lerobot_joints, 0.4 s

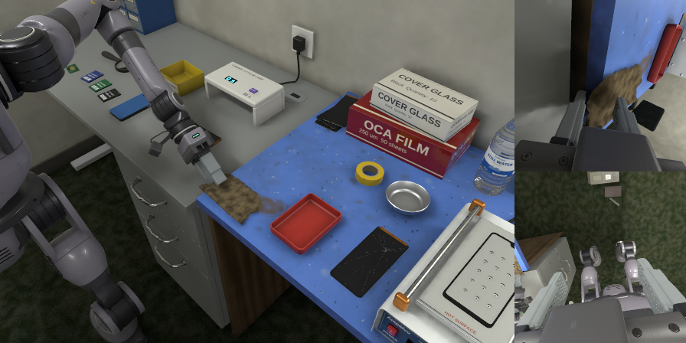R joints 136 1 -104 66 -43 98 -117, 403 11 392, 0 0 -100, 0 -100 0, 94. L joints 92 133 -140 125 13 -2 133, 246 466 5, 79 -5 -61, 61 -4 79, 38. Torso joints 317. Camera 798 97 667, -53 48 -70, 70 71 -5
{"right_j1.pos": 135.7, "right_j2.pos": 0.6, "right_j3.pos": -104.5, "right_j4.pos": 66.2, "right_j5.pos": -43.2, "right_j6.pos": 97.8, "right_j7.pos": -117.2, "right_grip.pos": 100, "left_j1.pos": 92.4, "left_j2.pos": 133.1, "left_j3.pos": -140.3, "left_j4.pos": 125.3, "left_j5.pos": 13.1, "left_j6.pos": -1.6, "left_j7.pos": 132.6, "left_grip.pos": 40, "t1.pos": 316.9}

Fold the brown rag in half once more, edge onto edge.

{"right_j1.pos": 135.7, "right_j2.pos": 0.7, "right_j3.pos": -104.4, "right_j4.pos": 66.2, "right_j5.pos": -43.2, "right_j6.pos": 97.8, "right_j7.pos": -117.2, "right_grip.pos": 100, "left_j1.pos": 91.2, "left_j2.pos": 133.3, "left_j3.pos": -139.1, "left_j4.pos": 126.1, "left_j5.pos": 13.4, "left_j6.pos": -1.7, "left_j7.pos": 132.7, "left_grip.pos": 36, "t1.pos": 316.9}
